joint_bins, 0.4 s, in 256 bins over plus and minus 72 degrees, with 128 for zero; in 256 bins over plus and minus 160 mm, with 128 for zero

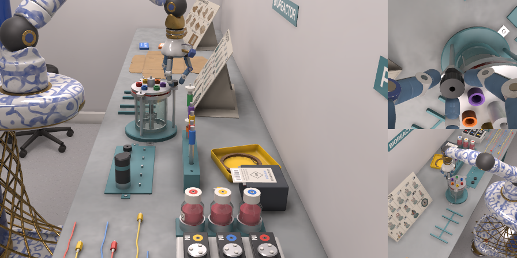R joints -58 48 -60 97 46 63 148, 521 149 195, 0 0 -100, -96 -28 0, 31, tips 0 -24 147, 20 12 147, -20 12 147. Torso joints 579. Base. Camera 705 -1297 668, -7 91 -41, 100 9 3

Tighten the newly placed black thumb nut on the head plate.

137 118 145 127 112 121 61 57 128 128 128 128 128 128 128 128 128 128 128 128 128
